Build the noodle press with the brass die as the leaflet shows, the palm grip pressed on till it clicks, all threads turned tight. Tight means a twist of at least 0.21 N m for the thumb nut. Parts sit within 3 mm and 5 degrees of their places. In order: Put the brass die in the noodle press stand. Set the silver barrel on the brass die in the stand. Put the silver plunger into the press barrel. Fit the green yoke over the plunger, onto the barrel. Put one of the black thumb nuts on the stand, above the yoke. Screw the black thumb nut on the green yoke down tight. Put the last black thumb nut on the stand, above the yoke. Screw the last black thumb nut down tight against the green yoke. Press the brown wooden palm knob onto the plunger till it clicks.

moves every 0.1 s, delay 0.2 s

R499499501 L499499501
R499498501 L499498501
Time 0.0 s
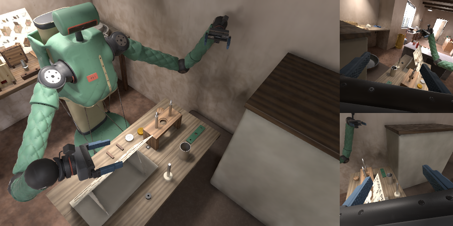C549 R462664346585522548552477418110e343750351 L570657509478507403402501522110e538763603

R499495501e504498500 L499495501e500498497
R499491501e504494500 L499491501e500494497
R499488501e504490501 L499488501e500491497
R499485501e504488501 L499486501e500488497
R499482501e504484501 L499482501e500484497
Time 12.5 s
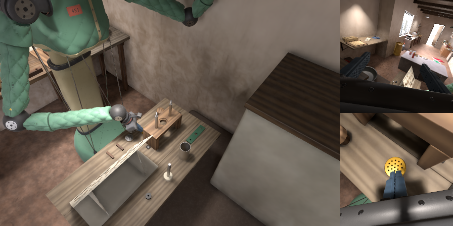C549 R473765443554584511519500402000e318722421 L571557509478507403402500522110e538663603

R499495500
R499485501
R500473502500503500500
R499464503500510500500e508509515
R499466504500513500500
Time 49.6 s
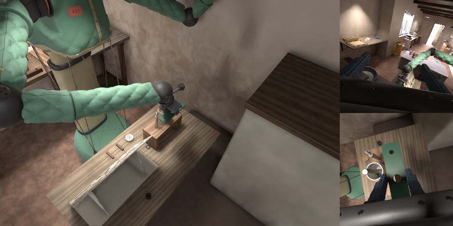C549 R514695425528590533577500436040e390609350 L571557509478507403402501522110e538663604

R492499511e505505502
R495498507e507504503
Re505504502
hold
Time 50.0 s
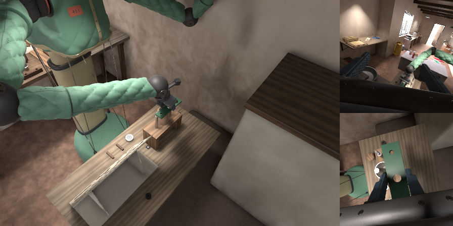C549 R510694430528590533577500436040e389608349 L571557509478507403402500522110e538663604

hold
R496499506
R493500512501500500500
R491501518
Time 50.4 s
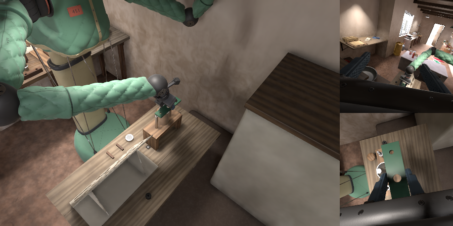C549 R509694430528590534577500436040e389608349 L571557509478507403402500522110e538663604

R490501519
R489502520e510504504
R490502517501500500500e510502504
R493503512e509505504
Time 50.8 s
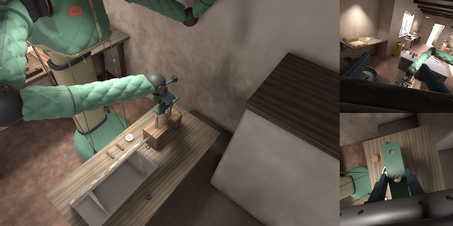C549 R507695437528590534577500436040e391609350 L571557509478507403402500522110e538663604

R496504505
R498504501
R498505499
R498506500
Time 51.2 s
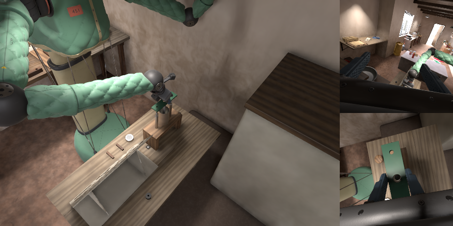C549 R505697442528590535577501436040e392609350 L571557509478507403402500522110e538662604

R498508500
R498508500
R497509500
R497508500
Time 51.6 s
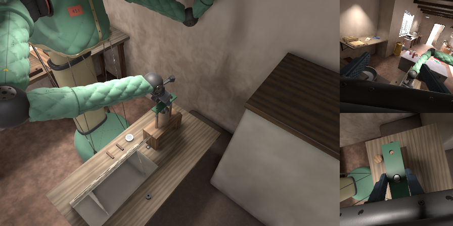C549 R505700442528589535577501436040e393612351 L571557509478507403402500522110e538663604

R498507500
R498507500
R498509500
R498512500e508507504
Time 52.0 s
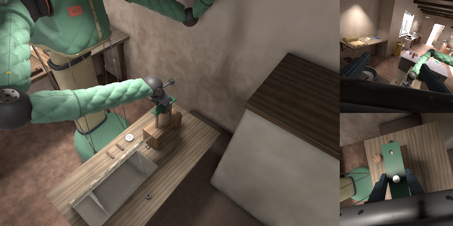C549 R505705442528589535577501436040e393614351 L571557509478507403402500522110e538663604

R498512500
R499510500
R498506499
R498502499
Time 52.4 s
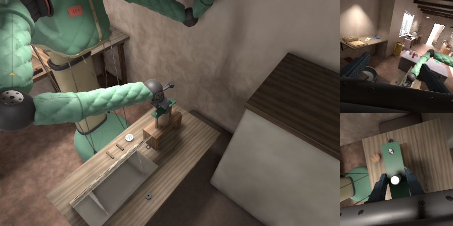C549 R505710442528589535577501436040e394616352 L571557509478507403402500522110e538663604

hold
hold
R498498500
R498499500500500500510
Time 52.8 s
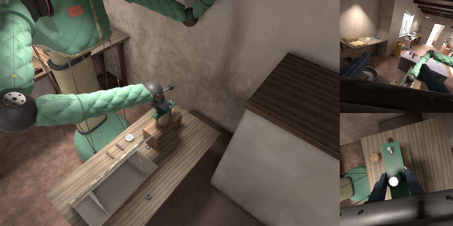C549 R505712442528589535577501436040e394618352 L571557509478507403402500522110e538663604

R498499500500500500509
hold
hold
hold
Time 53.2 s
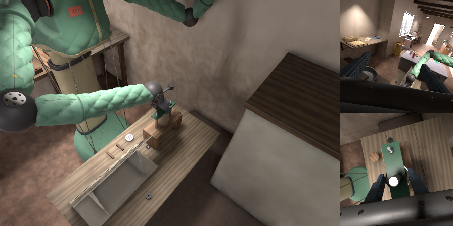C549 R505713442528590535577501436049e394618352 L571557509478507403402500522110e538663604

hold
Re508496503
Re513485504
Re517475505
Re518473506
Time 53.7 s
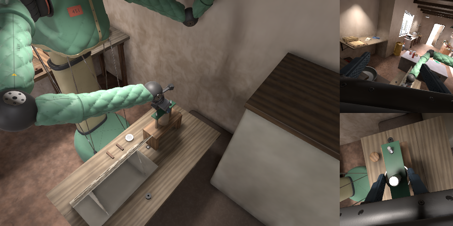C549 R505713442528590535577501436049e395617352 L571557509478507403402500522110e538663604

Re518474507
Re520473509 Le501500496
Re520473510
Re520477511
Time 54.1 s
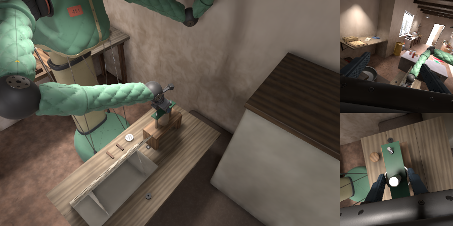C549 R505713442528589535577501436049e400605353 L571557509478507403402500522110e538663604

hold
hold
hold
hold
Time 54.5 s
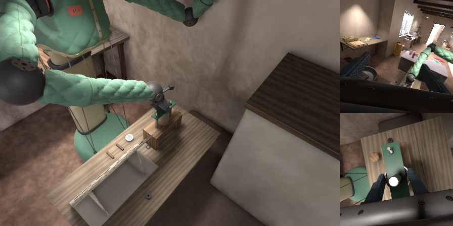C549 R505713442528590535577501436049e406594356 L571557509478507403402500522110e538662604

hold
R499497500
R499489501
R500480503499500500500e504491503
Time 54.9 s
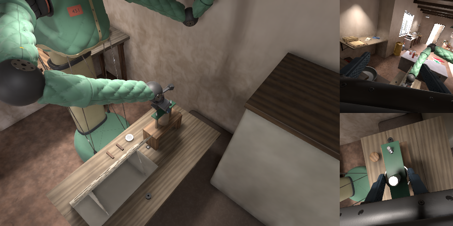C549 R505713442528590535577501436049e406594356 L571557509478507403402500522110e538662604

R506474514497501502500e519483512
R515473528495502504500e535480522
R524479540494503505500e551485533
R528490545494503506500e557491540
